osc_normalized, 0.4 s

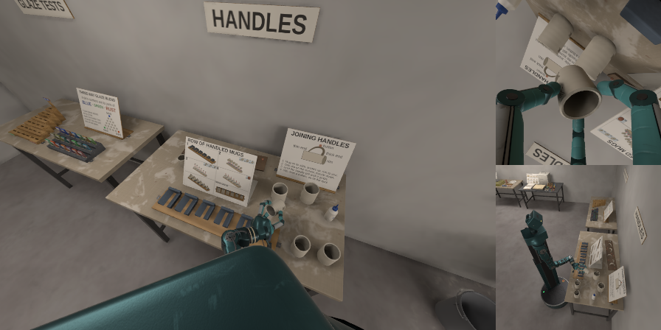R 289 390 159, 74 60 -30, -66 74 -14, 57, tips 0 -37 152, 33 19 152, -31 18 152. Base. Head 70 48. Camera 57 74 884, 23 63 -74, 94 -34 0

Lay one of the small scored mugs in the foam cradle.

[-0.115, -0.136, -0.137, -0.505, -0.399, 0.316, 0.43, 0.000, 0.000, 0.000, 0.000, 0.000, 0.000, -0.006, 0.000, 0.000, 0.000, 0.000, 0.000, 0.000, 0.000]
